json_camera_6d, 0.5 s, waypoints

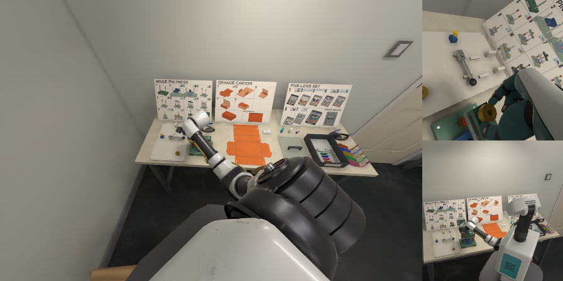R -115 -33 837, 1 63 78, -53 -66 53, 15, tips 13 25 124, 16 67 125, 6 43 71, -10 40 63, -21 39 57. Base. Head -41 51. Camera 763, 0 -63 -78
{"arm": {"position": [-0.115, -0.033, 0.837], "rotation": [-0.847, 0.420, -0.327, -0.532, -0.656, 0.535], "gripper": 0.015, "thumb": [0.013, 0.025, 0.124], "index": [0.016, 0.067, 0.125], "middle": [0.006, 0.043, 0.071], "ring": [-0.010, 0.040, 0.063], "little": [-0.021, 0.039, 0.057]}, "base": [0.000, 0.000, 0.000], "head": [-0.723, 0.888]}

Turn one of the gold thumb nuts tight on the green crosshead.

{"arm": {"position": [-0.115, -0.034, 0.836], "rotation": [-0.987, 0.124, -0.107, -0.164, -0.765, 0.623], "gripper": 0.000, "thumb": [0.016, 0.039, 0.121], "index": [0.017, 0.057, 0.123], "middle": [0.006, 0.043, 0.069], "ring": [-0.010, 0.040, 0.061], "little": [-0.020, 0.040, 0.055]}, "base": [0.000, 0.000, 0.000], "head": [-0.722, 0.888]}
